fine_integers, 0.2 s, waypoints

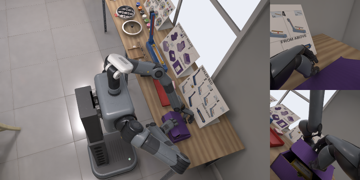R 438 -105 956, 55 19 -81, 77 26 58, 36, tips 17 19 123, 26 74 125, 6 70 122, -15 75 121. L 604 -97 866, -9 -52 -85, -98 18 0, 11, tips 17 -35 122, 25 -63 124, 6 -63 125, -14 -64 121. Base. Camera -75 -574 2458, 20 47 -86, 96 -29 6
43768,-10487,95573,15706,21895,7047,3610,1696,1929,12341,2600,7408,12481,560,6968,12217,-1506,7456,12065,60434,-9719,86570,17147,-20525,4883,1139,1700,-3514,12240,2493,-6263,12425,560,-6343,12458,-1406,-6359,12087,0,0,0

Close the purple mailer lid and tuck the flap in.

44829,-10702,93955,15404,22302,7115,3825,1693,1971,12356,2556,7443,12501,560,7468,12517,-1546,7407,12073,60289,-9839,86254,17130,-20494,4823,1689,1700,-2914,12440,2500,-6265,12424,560,-6339,12461,-1380,-6364,12084,1,0,-2
